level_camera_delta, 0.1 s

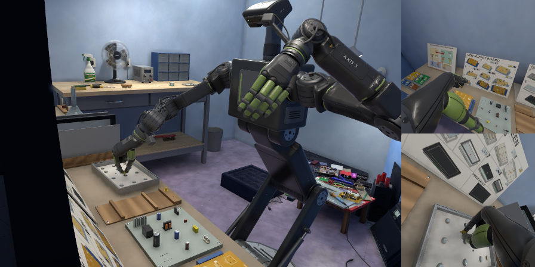R -260 463 1032, -5 98 19, -97 0 -26, 0, tips 15 38 125, 16 56 126, 7 45 64, -10 41 58, -22 41 52. L 114 126 683, -53 84 15, 25 -1 97, 96, tips 15 12 123, 21 -106 124, 4 -106 125, -13 -107 122, -28 -104 102. Base. Camera 513, 1 29 96, 100 -5 0

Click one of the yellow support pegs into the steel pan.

R502509498501506501500t501508498i501492497m500499500r500500500l500500500 L500500500 B500500500
